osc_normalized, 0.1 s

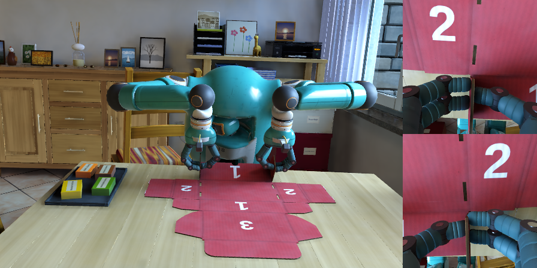R 485 -113 44, -24 -1 -97, 4 -100 0, 0, tips 0 -10 129, 12 5 130, -12 5 129. L 475 117 47, -23 -1 -97, 4 -100 1, 0, tips 0 10 128, 12 -5 130, -12 -5 129. Base. Camera 1584 -83 422, -97 -2 -24, -3 100 3

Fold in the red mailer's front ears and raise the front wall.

[0.024, 0.002, -0.012, 0.002, 0.015, 0.000, 1.00, 0.000, 0.000, 0.000, 0.000, 0.000, 0.000, 0.000, 0.000, 0.000, 0.024, 0.000, -0.013, -0.004, 0.008, -0.003, 1.00, 0.000, 0.000, 0.000, 0.000, 0.000, 0.000, 0.000, 0.000, 0.000, 0.000, 0.000, 0.000]
